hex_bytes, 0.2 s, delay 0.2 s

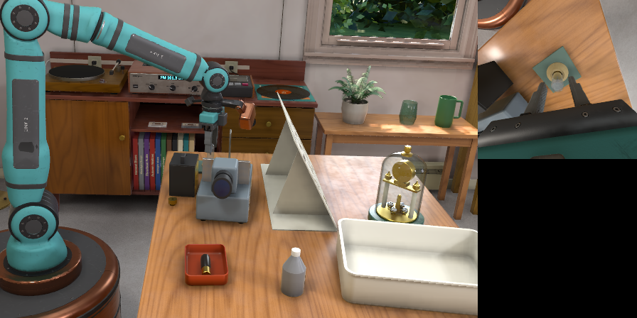R -57 649 1676, 0 100 0, 28 0 96, 43. Camera 725, 2 38 92, 100 -5 0

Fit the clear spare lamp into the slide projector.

8008007FF7F27F0800DF7
